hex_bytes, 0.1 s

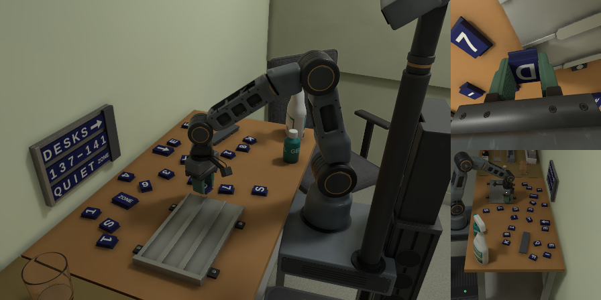R -68 639 916, 0 100 0, -57 1 -82, 33. Base. Camera 690, 0 49 87, 100 0 0

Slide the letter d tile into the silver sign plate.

7DA86C82F7FB7FA750BFC800800800
